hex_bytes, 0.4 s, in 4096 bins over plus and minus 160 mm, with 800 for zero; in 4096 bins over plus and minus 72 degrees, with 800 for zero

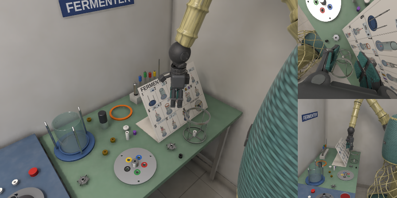R 113 548 733, 0 100 0, 5 0 100, 55. Base. Camera 784, -1 59 80, 100 2 0

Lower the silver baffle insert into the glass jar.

5C481C9477FA804816819800800800
